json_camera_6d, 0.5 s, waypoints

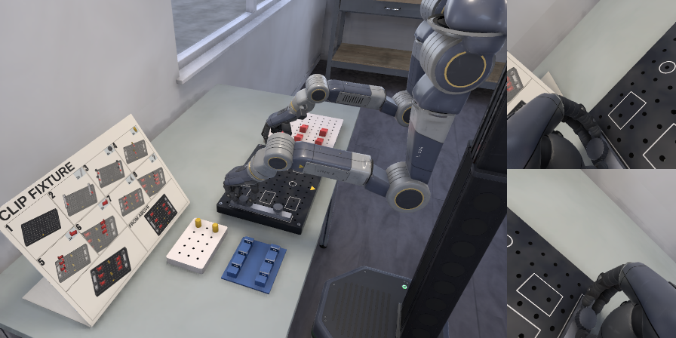R 79 -85 1257, 0 80 59, -97 -15 21, 27, tips 14 25 124, 24 68 125, 6 68 124, -10 40 59, -21 40 54. L -29 82 1029, -1 81 59, 83 34 -44, 29, tips 14 -25 124, 24 -68 125, 6 -69 125, -10 -41 61, -22 -40 55. Base. Camera 709, 1 -81 -59
{"right": {"position": [0.079, -0.085, 1.257], "rotation": [-0.261, 0.573, -0.777, -0.965, -0.153, 0.212], "gripper": 0.027, "thumb": [0.014, 0.025, 0.124], "index": [0.024, 0.068, 0.125], "middle": [0.006, 0.068, 0.124], "ring": [-0.010, 0.040, 0.059], "little": [-0.021, 0.040, 0.054]}, "left": {"position": [-0.029, 0.082, 1.029], "rotation": [0.557, -0.489, 0.672, 0.831, 0.336, -0.444], "gripper": 0.029, "thumb": [0.014, -0.025, 0.124], "index": [0.024, -0.068, 0.125], "middle": [0.006, -0.069, 0.125], "ring": [-0.010, -0.041, 0.061], "little": [-0.022, -0.040, 0.055]}, "base": [0.000, 0.000, 0.000]}

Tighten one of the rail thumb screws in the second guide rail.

{"right": {"position": [0.078, -0.084, 1.258], "rotation": [0.587, 0.479, -0.652, -0.809, 0.341, -0.478], "gripper": 0.029, "thumb": [0.015, 0.025, 0.124], "index": [0.024, 0.069, 0.125], "middle": [0.006, 0.069, 0.125], "ring": [-0.010, 0.040, 0.064], "little": [-0.021, 0.040, 0.058]}, "left": {"position": [-0.028, 0.082, 1.030], "rotation": [-0.296, -0.568, 0.768, 0.955, -0.171, 0.241], "gripper": 0.029, "thumb": [0.014, -0.025, 0.124], "index": [0.024, -0.068, 0.125], "middle": [0.006, -0.069, 0.125], "ring": [-0.010, -0.041, 0.065], "little": [-0.021, -0.039, 0.059]}, "base": [0.000, 0.000, 0.000]}
